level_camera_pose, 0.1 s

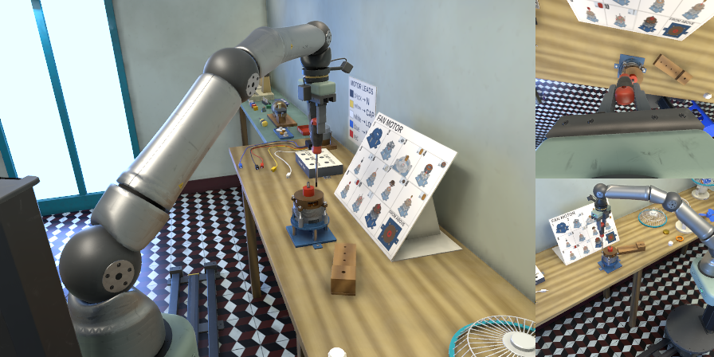R 108 314 1105, 0 100 0, 43 0 -90, 29. Base. Camera 610, -2 38 93, 100 7 0
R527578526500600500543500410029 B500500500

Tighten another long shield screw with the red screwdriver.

R527579526500600500551500414021
